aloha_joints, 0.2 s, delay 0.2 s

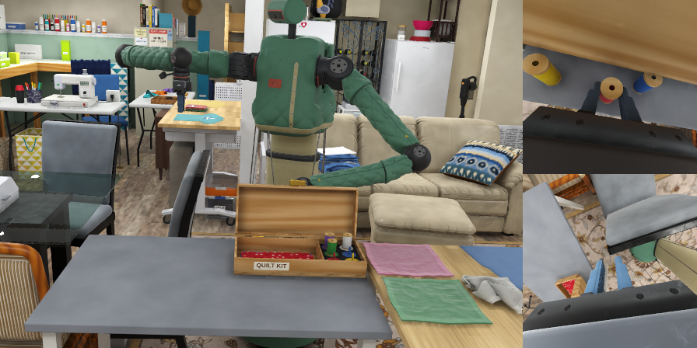R joints 98 73 -91 133 -84 93 -42, 556 -338 473, 0 0 -100, -98 -21 0, 20. L joints 35 49 -77 116 -2 -79 96, 654 238 42, 68 23 -70, 32 -95 0, 33. Torso joints 871. Base. Camera 2553 593 836, -92 -26 -28, -29 96 5
[0.608, 0.858, -1.352, 2.017, -0.036, -1.373, 1.671, 0.30, 1.711, 1.271, -1.589, 2.313, -1.470, 1.626, -0.737, 0.18, 0.871, 0.000, 0.000, 0.000]

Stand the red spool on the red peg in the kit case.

[0.625, 0.904, -1.353, 2.113, -0.013, -1.426, 1.669, 0.26, 1.710, 1.272, -1.590, 2.313, -1.472, 1.624, -0.737, 0.18, 0.872, 0.000, 0.000, 0.000]
